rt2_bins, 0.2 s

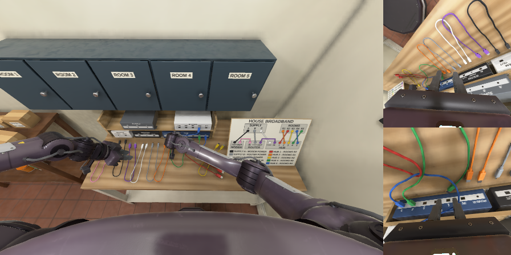R 569 78 81, 57 -7 -82, 11 99 0, 26. L 410 316 185, 32 -33 -89, 72 70 0, 28. Base. Head 0 52. Camera 130 2 769, 61 0 -79, 0 -100 0

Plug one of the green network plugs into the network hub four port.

0 124 124 135 128 128 128 191 128 128 128 128 128 128 190 128 128 128 128 128
